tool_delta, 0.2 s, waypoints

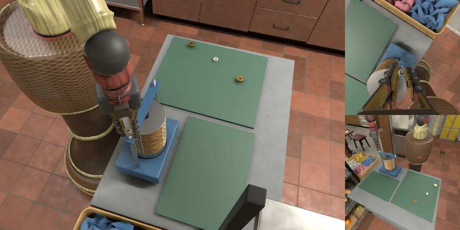R -120 646 372, 0 100 0, -96 0 -27, 17. Base. Camera 959, 0 84 54, 100 0 0

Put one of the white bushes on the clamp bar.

R500499514500500500483 B500500500
